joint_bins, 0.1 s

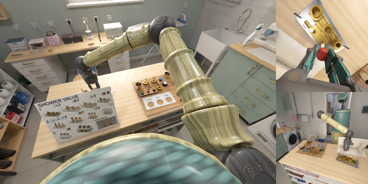R joints 105 8 62 89 -74 -66 -132, 730 148 1008, -1 -2 -100, 45 -90 1, 31. Torso joints 771. Base. Head -16 50. Camera 124 -21 1615, 61 -17 -77, -27 -96 0

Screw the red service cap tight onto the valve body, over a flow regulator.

123 120 130 117 127 126 115 47 128 128 128 128 128 128
